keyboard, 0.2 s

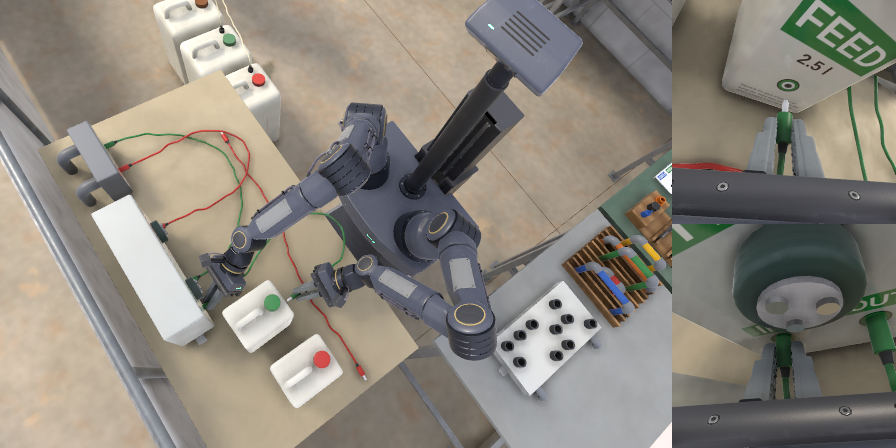R -161 1170 180, -45 65 -62, -55 34 76, 13. L 78 1169 208, -79 59 -18, -52 -50 69, 13. Base. Camera 1238, 14 93 33, 99 -15 0

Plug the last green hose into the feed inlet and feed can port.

R> d6 f2 w4 i1 l1 x13 L> a1 x13 B 1 0 0.0
